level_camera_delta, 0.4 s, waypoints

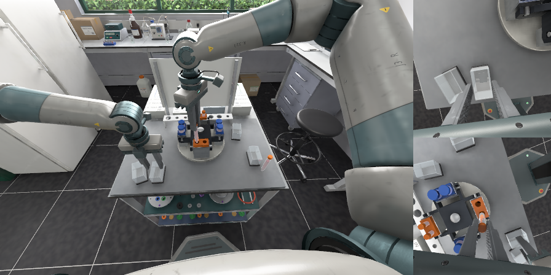R -44 373 394, 1 100 0, -46 0 -89, 17. L -216 504 292, 0 100 1, 100 0 6, 45. Base. Camera 600, 0 75 66, 100 0 0

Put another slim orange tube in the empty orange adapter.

R500553500500500500484 L500500500 B500500500
